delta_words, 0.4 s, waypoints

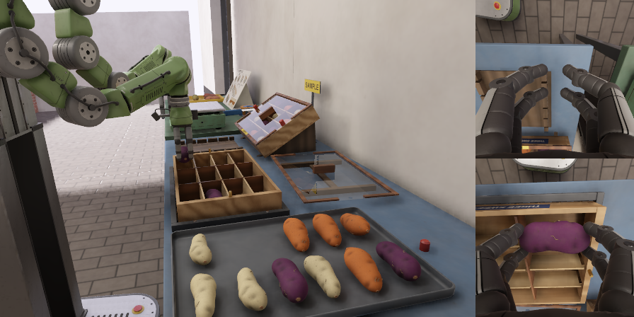R -187 303 1037, 0 100 0, -20 0 98, 77, tips 19 -48 147, 18 45 147, -18 47 147, -18 -48 147. L -327 256 1471, 0 100 0, -19 0 98, 19, tips 19 17 146, 18 -17 146, -18 -17 146, -18 16 147. Base. Camera 398, -1 31 95, 100 4 0

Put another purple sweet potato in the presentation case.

R right 1 down 41 close 15t500507500i500487499m500485500r500517499 L near 1 tipaway 0 close 1t500500500i500499500m500499500r500500500 B500501500
